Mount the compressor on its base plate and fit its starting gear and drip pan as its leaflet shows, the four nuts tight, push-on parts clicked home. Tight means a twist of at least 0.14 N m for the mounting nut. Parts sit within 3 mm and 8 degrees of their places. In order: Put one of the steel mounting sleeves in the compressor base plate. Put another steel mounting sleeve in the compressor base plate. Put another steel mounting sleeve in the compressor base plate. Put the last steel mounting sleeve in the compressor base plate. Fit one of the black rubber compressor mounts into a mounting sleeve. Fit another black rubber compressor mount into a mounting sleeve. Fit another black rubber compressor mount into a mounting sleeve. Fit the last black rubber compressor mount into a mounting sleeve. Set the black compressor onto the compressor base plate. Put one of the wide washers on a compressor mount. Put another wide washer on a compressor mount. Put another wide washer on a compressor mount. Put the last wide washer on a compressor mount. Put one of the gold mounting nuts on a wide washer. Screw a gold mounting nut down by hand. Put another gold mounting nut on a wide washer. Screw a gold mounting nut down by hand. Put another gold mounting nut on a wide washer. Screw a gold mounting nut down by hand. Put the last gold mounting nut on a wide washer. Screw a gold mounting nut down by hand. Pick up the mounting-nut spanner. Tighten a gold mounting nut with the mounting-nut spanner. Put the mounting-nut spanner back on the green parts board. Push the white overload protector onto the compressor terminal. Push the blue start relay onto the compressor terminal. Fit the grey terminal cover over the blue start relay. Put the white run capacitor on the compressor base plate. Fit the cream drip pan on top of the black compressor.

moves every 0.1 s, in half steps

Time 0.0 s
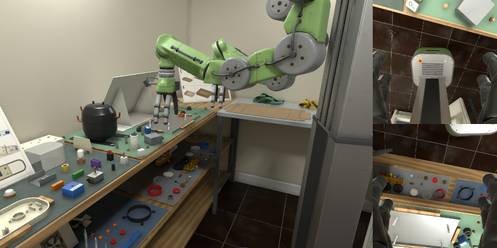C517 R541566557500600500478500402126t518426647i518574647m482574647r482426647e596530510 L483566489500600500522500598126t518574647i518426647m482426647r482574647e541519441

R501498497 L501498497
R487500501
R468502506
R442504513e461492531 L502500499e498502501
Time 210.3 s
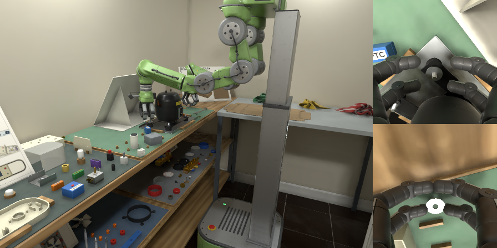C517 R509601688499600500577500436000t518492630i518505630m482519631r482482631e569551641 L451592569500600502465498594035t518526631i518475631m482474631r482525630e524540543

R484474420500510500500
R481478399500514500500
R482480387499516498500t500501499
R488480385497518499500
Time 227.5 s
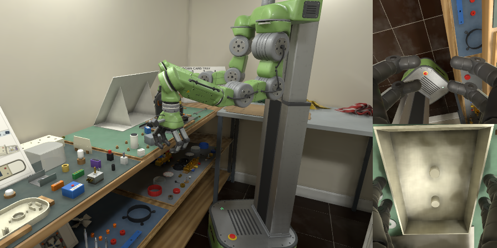C517 R465598677500600500582500443126t518426646i518574647m482574647r482426647e534548643 L488592466499600502423498564035t518526631i518475631m482474631r482525630e554545503

hold
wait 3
Rt500506500i500494500m500494500r500506500
Rt500512500i500489500m500488500r500511500
Rt500512500i500489500m500489500r500511500
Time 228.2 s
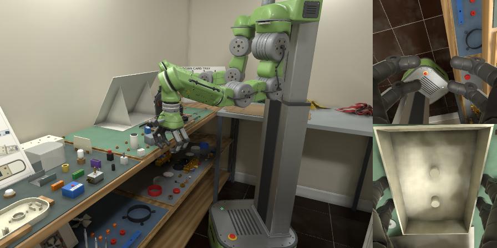C517 R466598676500600500582500443115t518435647i518566647m482565647r482434647e534548643 L488592466499600502423498564035t518526631i518475631m482474631r482525630e554545503

Rt500507500i500496500m500496500r500504500
Rt500503502i500491503m500492503r500508503
Rt500513504i500476504m500476504r500523504
Rt500523503i500460502m500461502r500537502
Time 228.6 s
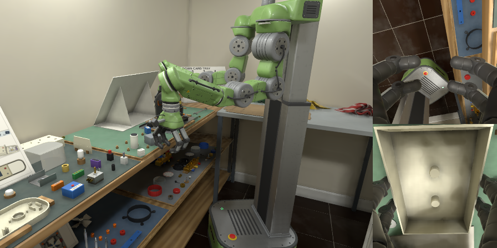C517 R466597676500600500582500443111t518436648i518563648m482563648r482437648e534548643 L488592466499600502423498564035t518526631i518475631m482474631r482525630e554545503

Ri500462502
Rt500523502
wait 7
R507492506500496500500
R512484512500494500500
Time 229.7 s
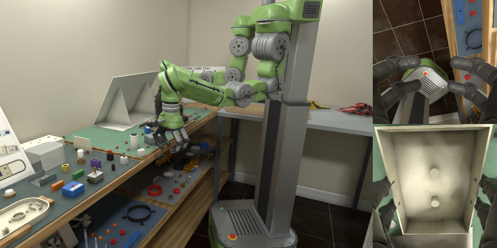C517 R466597677500600500583500445110t518437648i518563648m482563648r482437648e534548643 L488592466499600502423498564035t518526631i518475631m482474631r482525630e553545503

R522484521500488500500
R531490525500482500500
R535496528500482500500
R530500528500484500500
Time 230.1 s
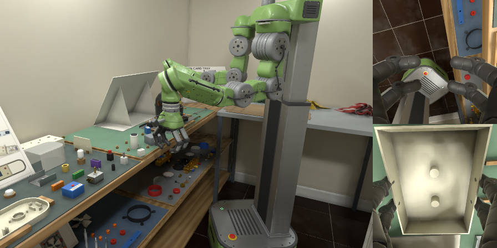C517 R472595683500600500589500455110t518437648i518563648m482563648r482437648e538547645 L488592466499600502423498564035t518526631i518475631m482474631r482525630e554545503

R519508518500488500500
R508510507
R503508503
hold
